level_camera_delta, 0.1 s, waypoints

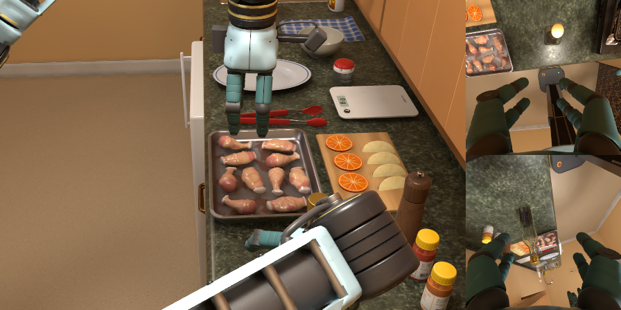R 71 479 415, -12 81 58, -95 -25 16, 99, tips 19 -58 131, 19 58 131, -19 57 131, -19 -57 131. L 21 387 619, -1 100 0, -9 0 -100, 45, tips 19 31 131, 19 -30 131, -19 -30 131, -19 30 131. Camera 797, 0 59 80, 100 1 0

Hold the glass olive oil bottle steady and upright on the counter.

R529563534533491483501t500500500i500500500m500500500r500500500 L537531476500504499501t500500500i500499500m500499500r500501500
